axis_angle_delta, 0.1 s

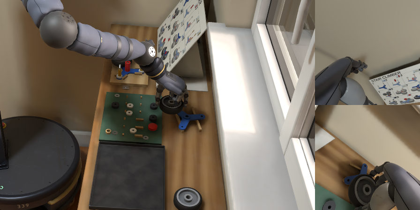R 529 -438 834, 0 0 -100, 97 -24 0, 50, tips 15 3 125, 15 91 126, 6 44 64, -10 41 57, -22 41 52. L 610 -23 1314, 0 0 -100, -100 0 0, 96, tips 15 12 123, 21 -106 124, 4 -106 125, -13 -107 122, -28 -104 102. Camera 111 -1605 1815, 24 74 -63, 97 -24 8

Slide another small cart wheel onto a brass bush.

right position: -1.4 5.1 0.8; rotation: 0.00 0.00 1.00 5.5; gripper: 3.5; thumb: 0.1 2.2 0.0; index: 0.1 -2.2 0.0; middle: 0.0 0.1 -0.1; ring: -0.1 0.1 -0.1; little: 0.0 0.0 0.0
left position: 0.0 0.0 0.0
